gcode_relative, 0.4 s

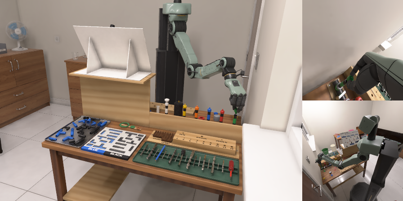R 810 179 155, 1 1 -100, 100 5 1, 6, tips 20 38 148, 22 74 149, 8 53 76, -14 51 67. Base. Camera 1927 -451 642, -93 13 -35, 13 99 2

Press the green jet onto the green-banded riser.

G91 G1 X-0.1 Y0.3 Z-5.2 A-0.5 B0.2 C0.0 S0.0
